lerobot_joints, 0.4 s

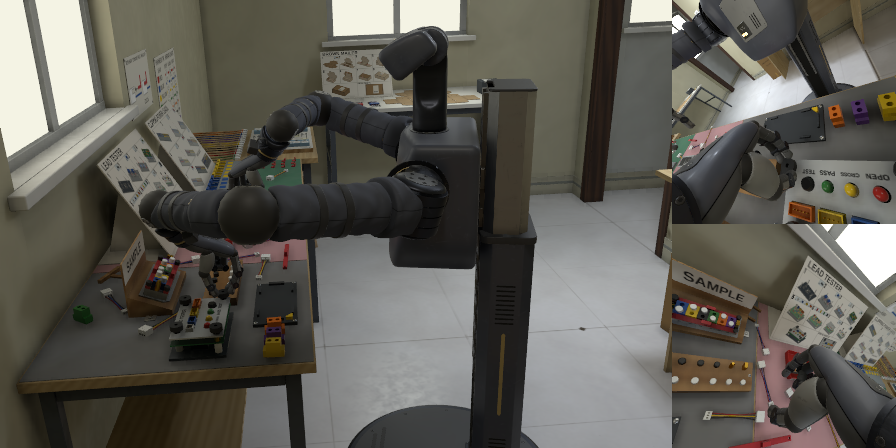R joints 103 30 -87 119 -112 100 -80, 487 -76 163, 0 0 -100, 97 -25 0, 29, tips 15 16 124, 15 78 126, 6 43 74, -10 40 66, -22 39 60. L joints 105 45 -113 90 -42 83 79, 465 195 72, 1 -1 -100, 72 69 0, 17, tips 16 -31 124, 23 -62 125, 6 -63 125, -10 -40 61, -21 -40 55. Torso joints 534. Base. Camera 10 1351 659, 17 -92 -35, -99 -17 -4
{"right_j1.pos": 103.0, "right_j2.pos": 30.1, "right_j3.pos": -87.4, "right_j4.pos": 118.7, "right_j5.pos": -112.2, "right_j6.pos": 100.4, "right_j7.pos": -80.4, "right_grip.pos": 31, "right_thumb_x.pos": 14.9, "right_thumb_y.pos": 16.1, "right_thumb_z.pos": 124.0, "right_index_x.pos": 15.3, "right_index_y.pos": 77.5, "right_index_z.pos": 125.5, "right_middle_x.pos": 6.0, "right_middle_y.pos": 43.4, "right_middle_z.pos": 74.0, "right_ring_x.pos": -9.5, "right_ring_y.pos": 40.5, "right_ring_z.pos": 65.6, "right_little_x.pos": -21.6, "right_little_y.pos": 39.1, "right_little_z.pos": 59.6, "left_j1.pos": 104.9, "left_j2.pos": 45.0, "left_j3.pos": -112.8, "left_j4.pos": 90.2, "left_j5.pos": -42.1, "left_j6.pos": 82.7, "left_j7.pos": 78.9, "left_grip.pos": 18, "left_thumb_x.pos": 16.0, "left_thumb_y.pos": -31.0, "left_thumb_z.pos": 123.5, "left_index_x.pos": 23.2, "left_index_y.pos": -62.4, "left_index_z.pos": 124.9, "left_middle_x.pos": 6.2, "left_middle_y.pos": -63.4, "left_middle_z.pos": 125.0, "left_ring_x.pos": -9.9, "left_ring_y.pos": -40.5, "left_ring_z.pos": 61.1, "left_little_x.pos": -21.2, "left_little_y.pos": -40.1, "left_little_z.pos": 55.2, "t1.pos": 534.0, "forward.pos": 0.0, "left.pos": 0.0, "turn_left.pos": 0.0}

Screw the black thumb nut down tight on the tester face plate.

{"right_j1.pos": 103.1, "right_j2.pos": 30.1, "right_j3.pos": -87.3, "right_j4.pos": 118.7, "right_j5.pos": -112.0, "right_j6.pos": 100.5, "right_j7.pos": -80.5, "right_grip.pos": 31, "right_thumb_x.pos": 14.9, "right_thumb_y.pos": 16.0, "right_thumb_z.pos": 124.0, "right_index_x.pos": 15.3, "right_index_y.pos": 77.3, "right_index_z.pos": 125.5, "right_middle_x.pos": 6.2, "right_middle_y.pos": 42.7, "right_middle_z.pos": 73.2, "right_ring_x.pos": -9.6, "right_ring_y.pos": 40.6, "right_ring_z.pos": 65.5, "right_little_x.pos": -21.4, "right_little_y.pos": 39.1, "right_little_z.pos": 59.7, "left_j1.pos": 104.4, "left_j2.pos": 31.7, "left_j3.pos": -112.8, "left_j4.pos": 85.3, "left_j5.pos": -51.9, "left_j6.pos": 104.3, "left_j7.pos": 41.7, "left_grip.pos": 2, "left_thumb_x.pos": 15.9, "left_thumb_y.pos": -39.1, "left_thumb_z.pos": 121.5, "left_index_x.pos": 22.7, "left_index_y.pos": -58.5, "left_index_z.pos": 123.9, "left_middle_x.pos": 6.2, "left_middle_y.pos": -59.1, "left_middle_z.pos": 123.6, "left_ring_x.pos": -9.8, "left_ring_y.pos": -41.4, "left_ring_z.pos": 57.2, "left_little_x.pos": -21.4, "left_little_y.pos": -41.3, "left_little_z.pos": 51.8, "t1.pos": 532.9, "forward.pos": 0.0, "left.pos": -0.2, "turn_left.pos": 0.0}
